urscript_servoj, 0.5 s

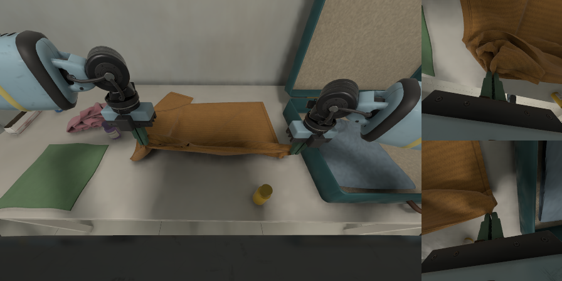R joints 116 59 -93 112 -92 87 -126, 467 -293 93, -1 -1 -100, -1 -100 1, 3. L joints 134 44 -106 109 -75 86 -118, 463 208 156, -10 1 -99, 0 -100 -1, 3. Torso joints 399. Base. Head 0 52. Camera 192 0 496, 62 0 -78, 0 -100 0
servoj([2.0242, 1.0250, -1.6279, 1.9618, -1.6079, 1.5132, -2.1917]) # right
rq_move(248) # right
servoj([2.3439, 0.7701, -1.8474, 1.8966, -1.3049, 1.4931, -2.0608]) # left
rq_move(249) # left
set_torso([0.399])
set_base([0.000, 0.000, 0.0000])
set_head([-0.0015, 0.9005])

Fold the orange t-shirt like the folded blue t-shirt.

servoj([1.9923, 1.0816, -1.6447, 2.0822, -1.6584, 1.4873, -2.1243]) # right
rq_move(243) # right
servoj([2.3070, 0.8255, -1.9158, 2.1068, -1.4737, 1.3650, -1.8990]) # left
rq_move(255) # left
set_torso([0.398])
set_head([0.0004, 0.9009])
